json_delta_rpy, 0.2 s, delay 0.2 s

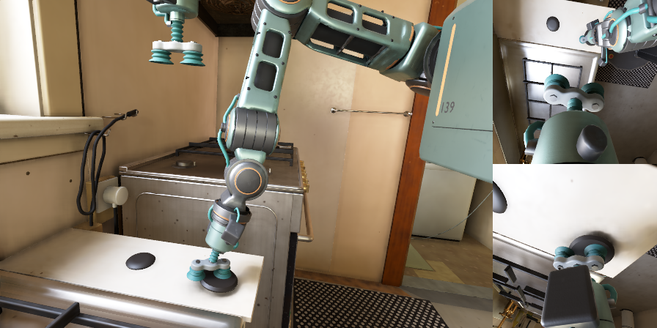R 491 -6 17, 29 16 -95, -82 -47 -32, 0. L 524 45 365, 4 -6 -100, -99 11 -5, 40. Camera 364 379 304, 17 -97 -20, -98 -18 5

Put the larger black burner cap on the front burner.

{"right": {"position": {"x": -1.2, "y": -20.7, "z": 34.9}, "rotation": {"roll": 0.4, "pitch": -0.9, "yaw": -3.4}}}
